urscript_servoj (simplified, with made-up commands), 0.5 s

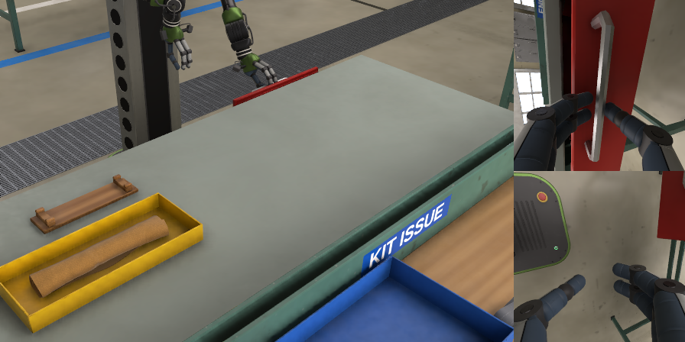R joints -48 -29 105 14 -88 49, 215 -92 802, 37 -2 -93, 93 -3 37, 33, tips 0 -26 145, 12 24 146, -12 24 146. L joints -25 -11 64 -22 -30 39, 458 118 739, 92 -4 -38, -38 3 -92, 12, tips 0 13 146, 12 -16 148, -12 -17 149. Torso joints 758. Base. Camera 1860 -1442 1724, -57 61 -54, 72 69 2
right: servoj([-0.8405, -0.5040, 1.8362, 0.2369, -1.5421, 0.8478])
right: rq_move(188)
right: set_thumb([0.000, -0.026, 0.145])
right: set_index([0.012, 0.024, 0.146])
right: set_middle([-0.012, 0.024, 0.146])
left: servoj([-0.4421, -0.1862, 1.1180, -0.3760, -0.5156, 0.6794])
left: rq_move(230)
left: set_thumb([0.000, 0.013, 0.146])
left: set_index([0.012, -0.016, 0.148])
left: set_middle([-0.012, -0.017, 0.149])
set_torso([0.758])
set_base([0.000, 0.000, 0.0000])

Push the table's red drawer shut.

right: servoj([-0.8381, -0.5030, 1.8356, 0.2369, -1.5435, 0.8456])
right: set_middle([-0.012, 0.025, 0.147])
left: servoj([-0.3714, -0.0603, 0.9745, -0.3655, -0.4487, 0.6139])
left: rq_move(248)
left: set_thumb([0.000, 0.011, 0.145])
left: set_index([0.012, -0.010, 0.147])
left: set_middle([-0.012, -0.009, 0.147])
